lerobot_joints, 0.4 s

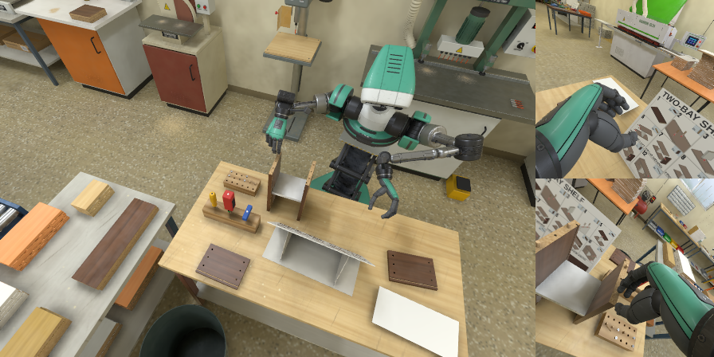R joints 93 51 -36 91 69 -96 16, 588 -287 330, 9 4 -100, 97 21 10, 16, tips 15 32 124, 24 63 126, 6 62 125, -10 40 66, -21 39 60. L joints 146 40 -124 115 -127 85 -13, 619 196 278, 80 -15 -58, -24 -97 -9, 42, tips 15 -18 124, 21 -75 126, 3 -75 125, -13 -76 122, -28 -78 109. Torso joints 176. Base. Camera 1331 88 1209, -52 -30 -80, -53 85 3
{"right_j1.pos": 92.9, "right_j2.pos": 50.9, "right_j3.pos": -36.3, "right_j4.pos": 91.0, "right_j5.pos": 68.8, "right_j6.pos": -95.5, "right_j7.pos": 15.7, "right_grip.pos": 16, "right_thumb_x.pos": 14.9, "right_thumb_y.pos": 31.7, "right_thumb_z.pos": 124.4, "right_index_x.pos": 23.7, "right_index_y.pos": 62.9, "right_index_z.pos": 125.5, "right_middle_x.pos": 6.5, "right_middle_y.pos": 61.6, "right_middle_z.pos": 125.0, "right_ring_x.pos": -10.1, "right_ring_y.pos": 40.1, "right_ring_z.pos": 65.8, "right_little_x.pos": -21.4, "right_little_y.pos": 39.0, "right_little_z.pos": 59.9, "left_j1.pos": 146.0, "left_j2.pos": 40.5, "left_j3.pos": -124.3, "left_j4.pos": 115.0, "left_j5.pos": -127.5, "left_j6.pos": 85.3, "left_j7.pos": -13.4, "left_grip.pos": 44, "left_thumb_x.pos": 15.2, "left_thumb_y.pos": -18.0, "left_thumb_z.pos": 124.1, "left_index_x.pos": 21.0, "left_index_y.pos": -75.1, "left_index_z.pos": 125.5, "left_middle_x.pos": 3.5, "left_middle_y.pos": -74.9, "left_middle_z.pos": 125.4, "left_ring_x.pos": -12.6, "left_ring_y.pos": -75.6, "left_ring_z.pos": 121.8, "left_little_x.pos": -27.8, "left_little_y.pos": -78.1, "left_little_z.pos": 108.9, "t1.pos": 175.7, "forward.pos": 0.0, "left.pos": 0.0, "turn_left.pos": 0.0}

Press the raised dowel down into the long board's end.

{"right_j1.pos": 98.4, "right_j2.pos": 47.4, "right_j3.pos": -37.8, "right_j4.pos": 86.1, "right_j5.pos": 68.2, "right_j6.pos": -101.0, "right_j7.pos": 14.2, "right_grip.pos": 17, "right_thumb_x.pos": 14.9, "right_thumb_y.pos": 32.3, "right_thumb_z.pos": 124.5, "right_index_x.pos": 24.7, "right_index_y.pos": 63.9, "right_index_z.pos": 126.5, "right_middle_x.pos": 6.5, "right_middle_y.pos": 61.6, "right_middle_z.pos": 125.0, "right_ring_x.pos": -10.2, "right_ring_y.pos": 40.0, "right_ring_z.pos": 65.8, "right_little_x.pos": -21.1, "right_little_y.pos": 39.0, "right_little_z.pos": 59.2, "left_j1.pos": 146.4, "left_j2.pos": 40.8, "left_j3.pos": -124.3, "left_j4.pos": 115.3, "left_j5.pos": -127.4, "left_j6.pos": 85.4, "left_j7.pos": -13.5, "left_grip.pos": 44, "left_thumb_x.pos": 15.3, "left_thumb_y.pos": -17.3, "left_thumb_z.pos": 124.3, "left_index_x.pos": 20.9, "left_index_y.pos": -75.5, "left_index_z.pos": 125.5, "left_middle_x.pos": 3.9, "left_middle_y.pos": -75.7, "left_middle_z.pos": 125.7, "left_ring_x.pos": -12.6, "left_ring_y.pos": -74.9, "left_ring_z.pos": 121.5, "left_little_x.pos": -27.9, "left_little_y.pos": -77.5, "left_little_z.pos": 109.4, "t1.pos": 174.8, "forward.pos": 0.0, "left.pos": 0.0, "turn_left.pos": 0.0}
